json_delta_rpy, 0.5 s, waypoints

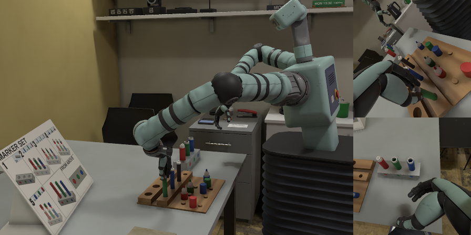R 394 2 172, -46 62 -64, 77 -8 -63, 44, tips 13 11 104, 20 68 105, 6 67 105. L 415 486 103, 0 0 -100, -13 99 0, 10, tips 12 -26 105, 20 -48 105, 5 -49 105. Base. Camera -231 1541 610, 48 -85 -24, -88 -48 -3

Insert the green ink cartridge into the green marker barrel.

{"right": {"position": {"x": 0.4, "y": -0.5, "z": 0.2}, "grip": 0.54, "thumb": {"thumb_x": 0.1, "thumb_y": 0.7, "thumb_z": 0.6}, "index": {"index_x": -0.1, "index_y": 0.2, "index_z": -0.3}, "middle": {"middle_x": -0.2, "middle_y": -0.7, "middle_z": 0.5}}, "left": {"position": {"x": 0.0, "y": 0.0, "z": 10.0}, "rotation": {"roll": 0.2, "pitch": 0.0, "yaw": 0.5}, "grip": 0.00, "thumb": {"thumb_x": 1.1, "thumb_y": -5.4, "thumb_z": -1.5}, "index": {"index_x": -0.5, "index_y": 2.6, "index_z": -0.9}, "middle": {"middle_x": 0.4, "middle_y": 2.4, "middle_z": 0.0}}, "base": {"forward": -0.1, "left": -0.8, "turn_left": 0.0}}
